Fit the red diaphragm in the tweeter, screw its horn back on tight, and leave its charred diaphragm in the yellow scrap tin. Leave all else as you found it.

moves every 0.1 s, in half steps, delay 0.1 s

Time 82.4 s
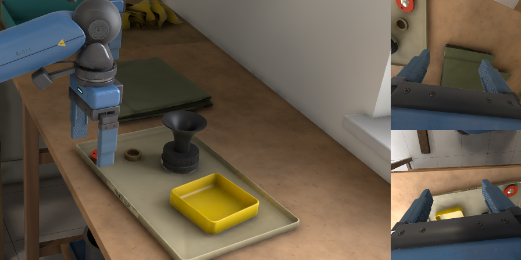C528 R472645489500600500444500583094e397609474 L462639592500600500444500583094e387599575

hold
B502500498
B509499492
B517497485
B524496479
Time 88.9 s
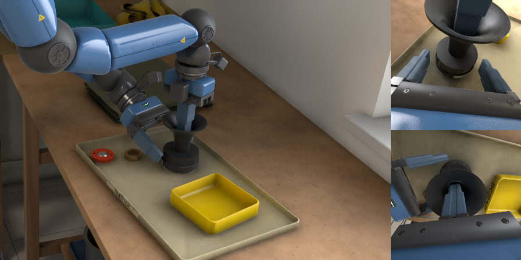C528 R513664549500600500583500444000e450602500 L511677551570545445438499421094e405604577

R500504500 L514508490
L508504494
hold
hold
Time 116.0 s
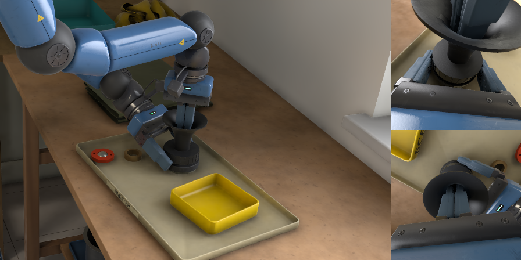C528 R513664549500600500400500504006e450602500 L514680548570545445438499421081e412601577

R500500498500394500500
R498498498500394500500
R500498498500392500500
R500496498498392500500
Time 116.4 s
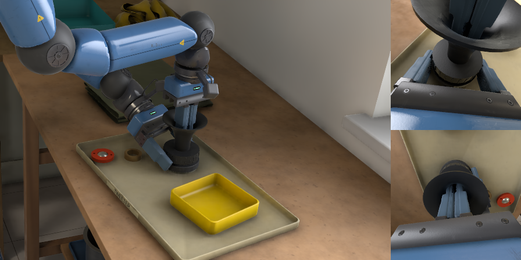C528 R513664549500600501429501430006e450602500 L514680548570545445438500421081e412601577

R500496498500394500500
R500494498500394500500 L500498500
R498492500500400498500
R498492500500422498500
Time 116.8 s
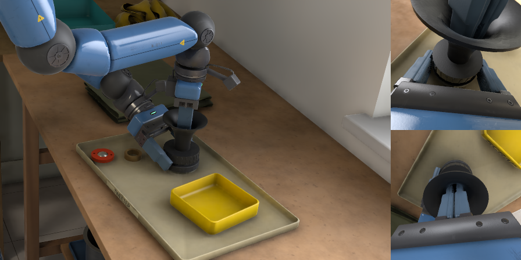C528 R513664549500600501502501400006e450602500 L514680548570545445438500421081e412601577

R500492500500448500500
R500494500500474500500
hold
hold
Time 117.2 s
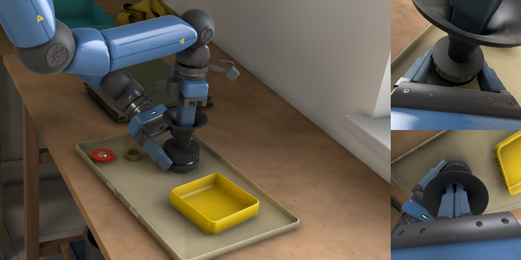C528 R513663549500600501535500406006e449602500 L514680548570545445438499421081e412601577

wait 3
L500498500500500500513
R500496500
R500494500
R498486500
R498478496
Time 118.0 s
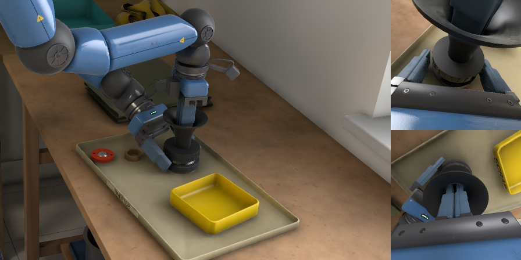C528 R513663549500600501534500406006e450602500 L514679548570545445438499421094e412601577

R492472486500504500500
R483470474500510500500 L498500500
R473476457500516500500 L494498502
R462482439498522500500 L490494506
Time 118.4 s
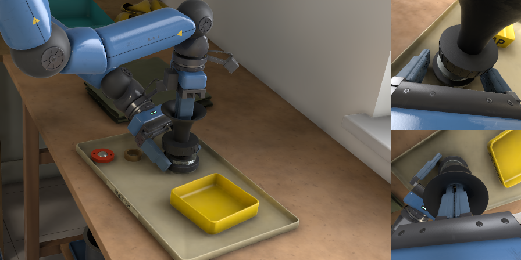C528 R511657546501600501531501405006e447604497 L514680548570545445438499421094e412601577

R454492427498526502500 L482488512
R452502425500528502500 L472484519
R458518435500524500500 L463476529
R469534451500518500500 L457470539
